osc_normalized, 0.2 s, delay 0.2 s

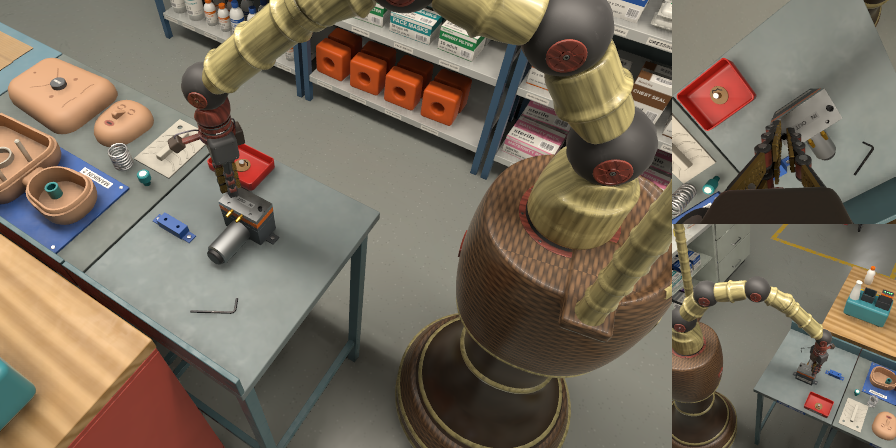R 704 116 115, 0 0 -100, -74 67 0, 8. Base. Camera 198 716 1017, 23 -54 -81, -92 -39 -1

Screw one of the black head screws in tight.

[0.000, 0.000, 0.000, 0.000, -0.001, -0.040, 0.76, 0.000, 0.000, 0.000]
